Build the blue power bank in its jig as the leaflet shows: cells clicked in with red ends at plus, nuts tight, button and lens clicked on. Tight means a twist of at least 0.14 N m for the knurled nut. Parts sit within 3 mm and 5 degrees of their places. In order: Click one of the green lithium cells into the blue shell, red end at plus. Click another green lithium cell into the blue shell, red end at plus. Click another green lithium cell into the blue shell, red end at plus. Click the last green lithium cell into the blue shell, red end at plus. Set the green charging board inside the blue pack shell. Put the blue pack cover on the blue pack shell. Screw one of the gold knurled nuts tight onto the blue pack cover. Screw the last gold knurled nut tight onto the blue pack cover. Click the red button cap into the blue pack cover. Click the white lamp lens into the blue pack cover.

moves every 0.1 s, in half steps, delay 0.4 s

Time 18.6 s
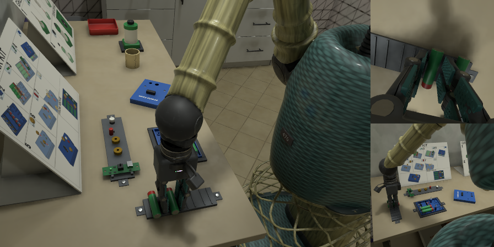C538 R506643365501600500405501470027e548504443

hold
hold
hold
hold
R500492500
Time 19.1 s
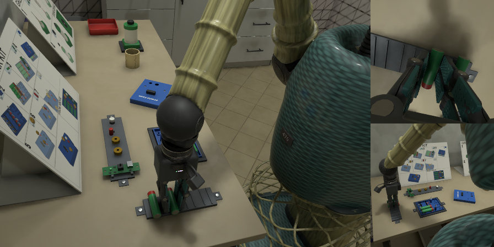C538 R507642365500600500405500470017e549503443

R500480500
R500472508501500498500
R500472523502500494500e490492535
R500478550503500490500e479490557
R498480585504500487500e475486578
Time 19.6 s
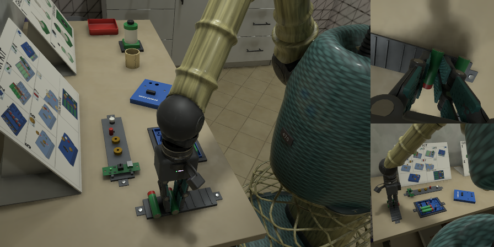C538 R506642365500600500405500470017e549503443

R499482610504500485500e476484591
R498486620507500483500e476488597
R499494618507500483500e477494593
R500502616507500483500e479498588
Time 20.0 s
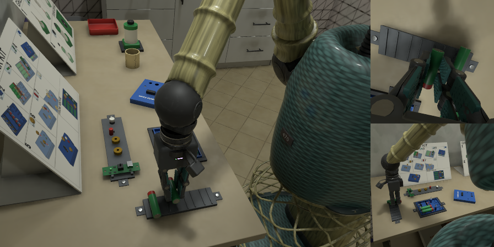C538 R506636372505600501405505470017e547500455

R500508600506500485500e480502569
R499514568505500489500e480506542
R500514535504500493500e485506516
Re493504502
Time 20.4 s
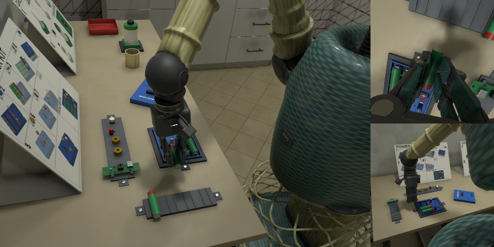C538 R506634394515599504406516470017e543498471

hold
hold
R500500500
R500504500
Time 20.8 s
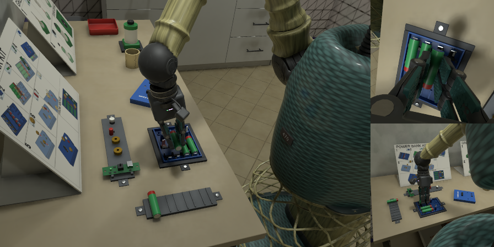C538 R506636410524597506408525471017e539499482

R501510498
R501514496
R501514498
R500512500
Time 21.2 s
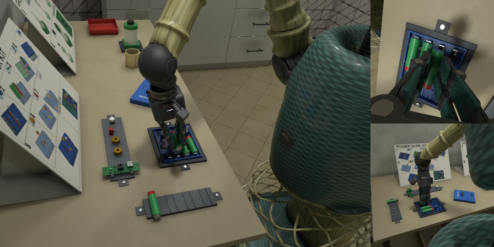C538 R506636410524597507408525471017e539499482

R500510500
R500506500
hold
R500500500
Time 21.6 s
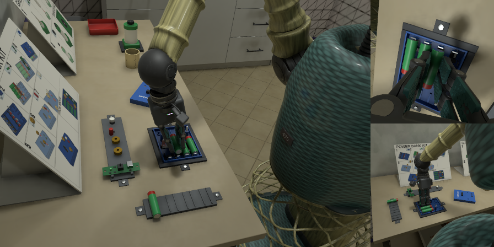C538 R506640410524597507408525471017e538500480

hold
hold
R501500498502500501510
hold
hold
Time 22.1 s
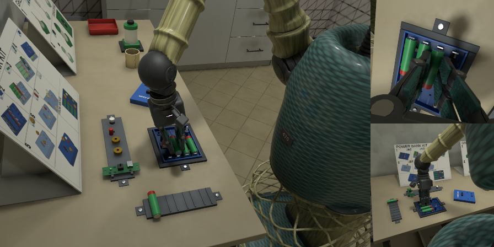C538 R506640410524597507408525471017e537500480

hold
R500492500
R500476500
R506470502e512490522
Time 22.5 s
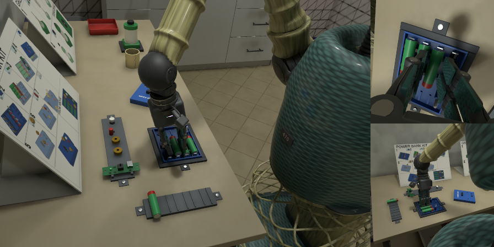C538 R506640410524597508407525471027e538500479

R517478507e515490521
R521492508
R518502503
R512510501
